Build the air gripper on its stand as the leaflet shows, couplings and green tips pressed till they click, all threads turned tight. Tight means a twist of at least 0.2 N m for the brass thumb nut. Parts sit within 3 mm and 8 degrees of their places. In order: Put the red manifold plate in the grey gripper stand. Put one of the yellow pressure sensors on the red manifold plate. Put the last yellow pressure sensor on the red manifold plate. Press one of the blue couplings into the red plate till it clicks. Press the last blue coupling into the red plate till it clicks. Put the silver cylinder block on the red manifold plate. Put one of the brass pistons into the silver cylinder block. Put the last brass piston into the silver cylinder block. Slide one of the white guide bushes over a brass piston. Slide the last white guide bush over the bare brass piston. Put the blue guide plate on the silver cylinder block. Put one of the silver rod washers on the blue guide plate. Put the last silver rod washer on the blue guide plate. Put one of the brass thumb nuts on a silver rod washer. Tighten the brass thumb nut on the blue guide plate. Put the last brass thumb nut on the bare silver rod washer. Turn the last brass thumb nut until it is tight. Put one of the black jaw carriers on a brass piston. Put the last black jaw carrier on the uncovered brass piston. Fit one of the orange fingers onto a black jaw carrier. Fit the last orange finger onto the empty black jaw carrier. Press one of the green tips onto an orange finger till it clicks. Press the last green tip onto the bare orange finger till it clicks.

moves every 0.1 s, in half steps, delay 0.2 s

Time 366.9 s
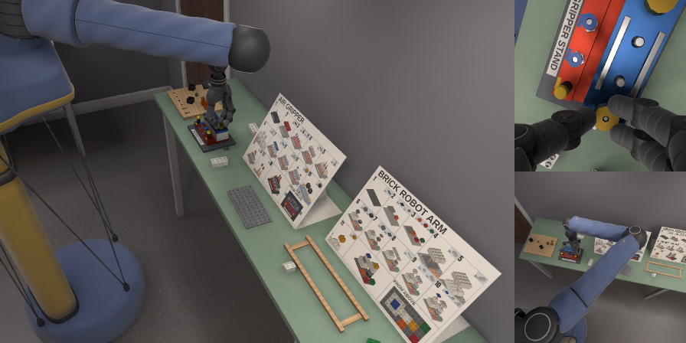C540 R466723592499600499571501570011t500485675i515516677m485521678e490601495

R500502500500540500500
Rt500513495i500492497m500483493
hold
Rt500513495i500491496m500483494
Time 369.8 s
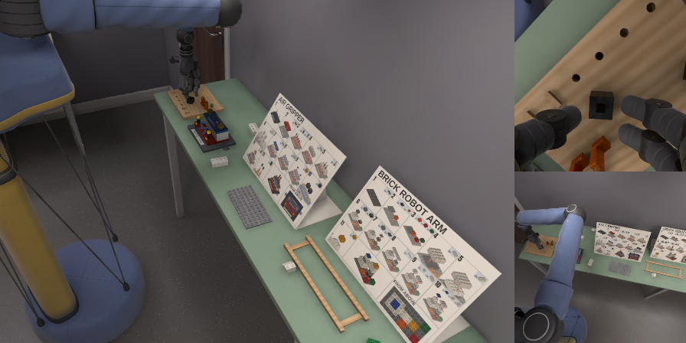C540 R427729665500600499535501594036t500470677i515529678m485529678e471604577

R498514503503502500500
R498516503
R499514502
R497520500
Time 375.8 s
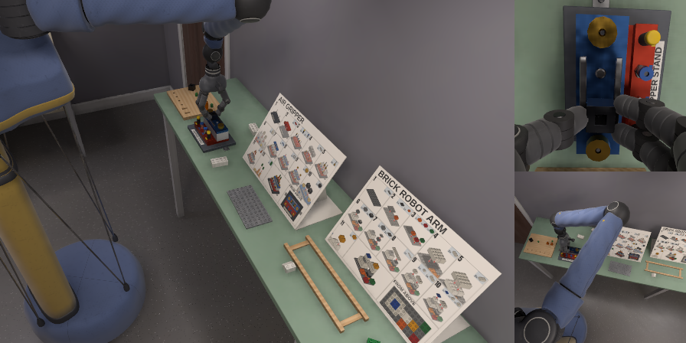C540 R458723611499600499409498459023t500477676i515522678m485523678e491579525

Rt500510497i500491497m500491497
Rt500503499i500497499m500497499
Rt500499500i500501500m500501500
Rt500498500i500502500m500503500
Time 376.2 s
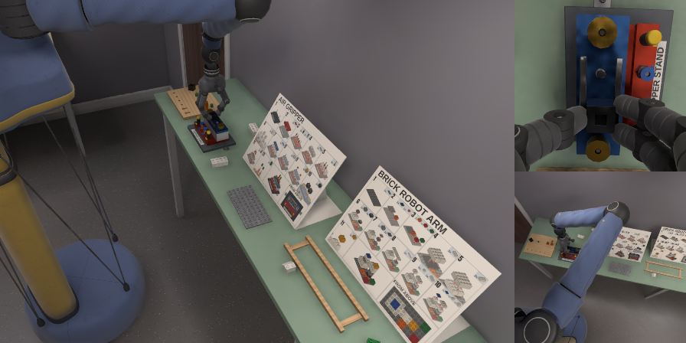C540 R458723611499600500409499459023t500477676i515522678m485522678e491579525

Rt500497500i500504500m500504500
Rt500497500i500504500m500504500
Rt500497500
Ri500503500m500502500
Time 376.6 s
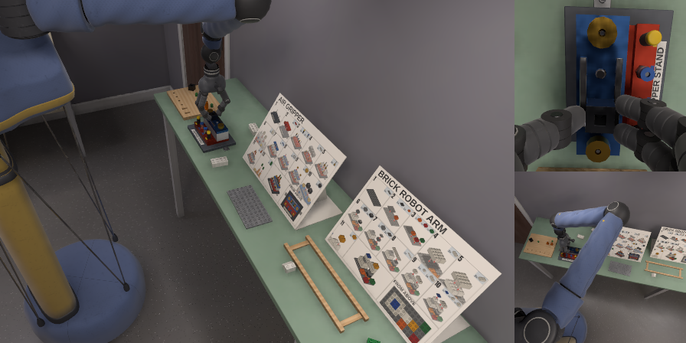C540 R458723610499600500409499459029t500474676i515525678m485526678e491579525

Rt500498500
Rm500501500
R497494500
R497478500
R496462505
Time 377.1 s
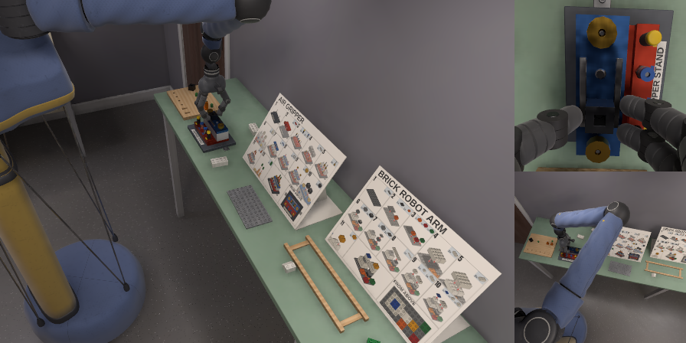C540 R458723610499600500409499459035t500471676i515528678m485528678e491579525

R487464523500504500500
R479474547500512500500e491492547
R467486578498520499500e485502580
R457496603498524499500e479516601
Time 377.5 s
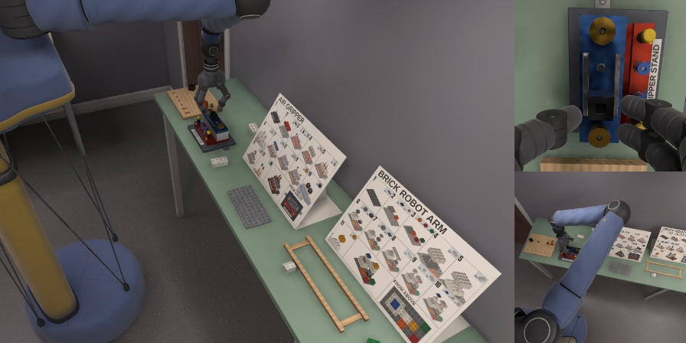C540 R456717614499600500408499461036t500471676i515529678m485528678e490576529

R451502614500528500500e472520610
R451504617500530500500
R454508614501528498500
R451510614501528498500
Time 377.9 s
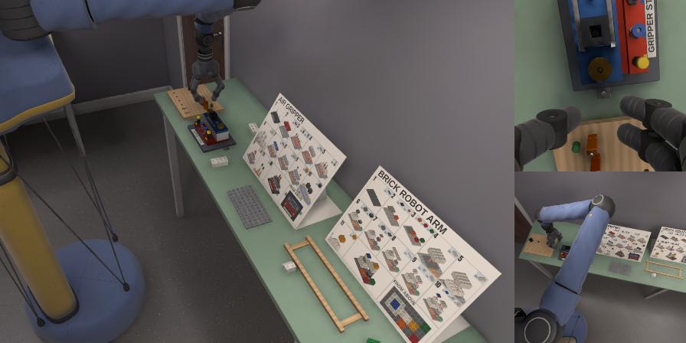C540 R448717637499600499402499480036t500471676i515529678m485528678e484579553

R451512614501528498500e452530607
R451514617501530498500e444530606
R453516615501530498500
R454520614501528498500
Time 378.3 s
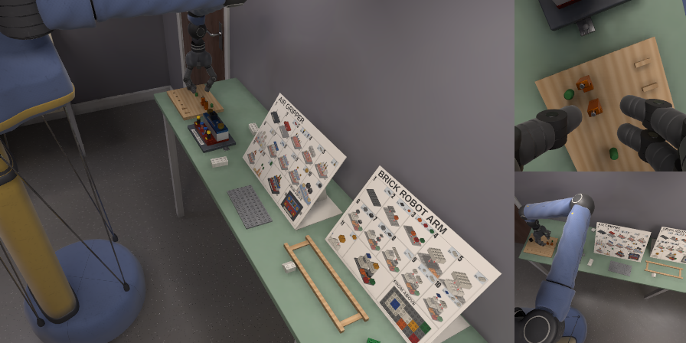C540 R438720662499600499400499502036t500471676i515529678m485528678e473586577

R455526609501528498500
R457526603502528497500
R467526578502520497500e440534567
R476524553501514498500e454526545
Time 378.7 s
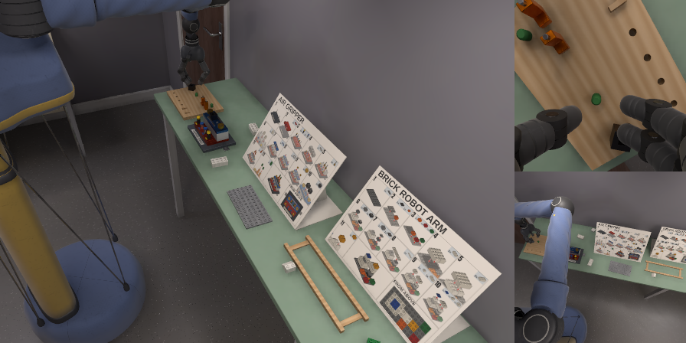C540 R428725687499600498403500524036t500471676i515529678m485528678e458595597

R489514524
R496504505504502498500
hold
hold
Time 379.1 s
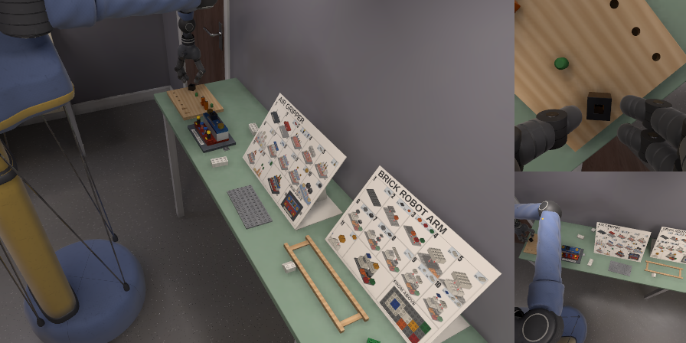C540 R424730697500600498406500533036t500471676i515529678m485528678e452598603

hold
hold
R497506500
R500512500
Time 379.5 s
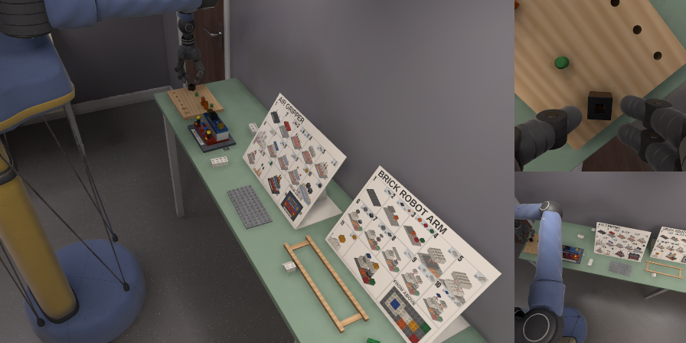C540 R425730697500600500406500533036t500471676i515529678m485528678e453598603

R498514499
R497512500
R496520499
R497526500
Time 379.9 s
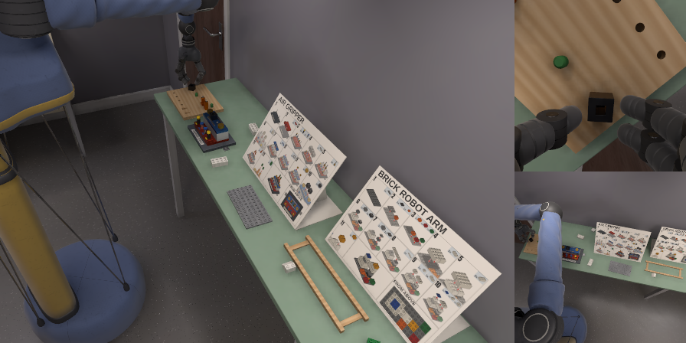C540 R425733697500600499406500533036t500471676i515529678m485528678e452601603

R497516500
hold
hold
hold
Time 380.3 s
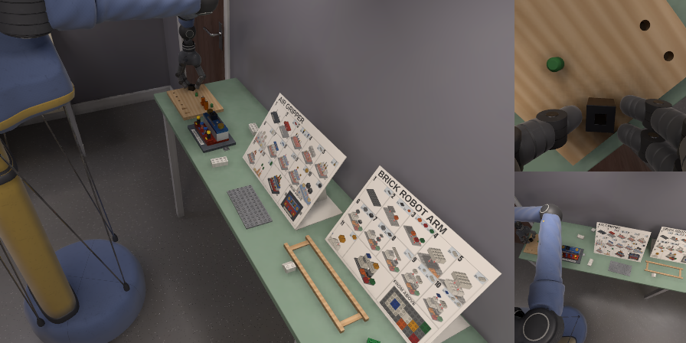C540 R425737697500600499406500533036t500471676i515529678m485528678e451603603

R497498500t500504500i500496500m500496500
Rt500505500i500495500m500495500
hold
Rt500505500i500495500m500495500
Rt500505500i500495500m500495500
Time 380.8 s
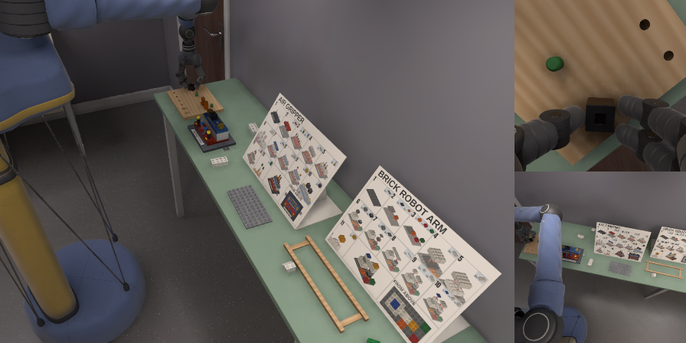C540 R425737697500600500406500533026t500475677i515524678m485524678e451603603

Rt500499500i500499500m500499500
Rt500505498i500496499m500496499
Rt500511496i500492497m500492497
R498496499t500516494i500489496m500489496
R498480496t500514495
R500464490500498500500t500514495i500489496m500488496
